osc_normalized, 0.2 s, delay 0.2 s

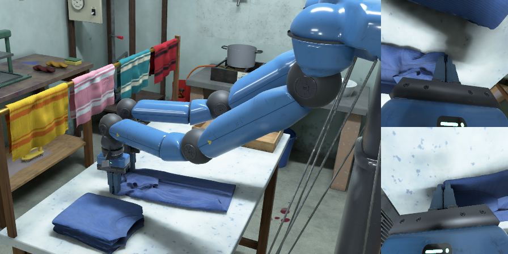R 664 -92 16, -4 0 -100, -100 -4 4, 7. L 647 56 17, -3 -1 -100, 100 5 -3, 7. Base. Camera 72 1131 759, 27 -88 -39, -95 -31 5

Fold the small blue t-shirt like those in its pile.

[-0.008, 0.002, 0.009, 0.002, -0.011, 0.000, 0.84, -0.006, -0.001, 0.012, 0.005, -0.011, 0.001, 0.84, 0.000, 0.000, 0.000]
